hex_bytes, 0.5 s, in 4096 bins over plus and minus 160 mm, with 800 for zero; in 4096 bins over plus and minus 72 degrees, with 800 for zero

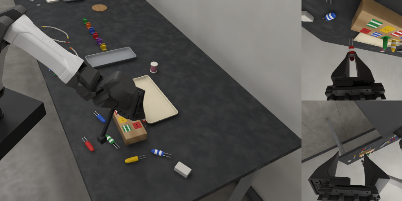R -458 651 201, 46 69 56, -28 -49 83, 75. L 18 658 611, 68 56 48, -68 24 69, 17. Camera 780, 5 69 72, 100 -8 0

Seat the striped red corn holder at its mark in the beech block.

8008008008008008000006E8D6C74C8EF86AA34D3E
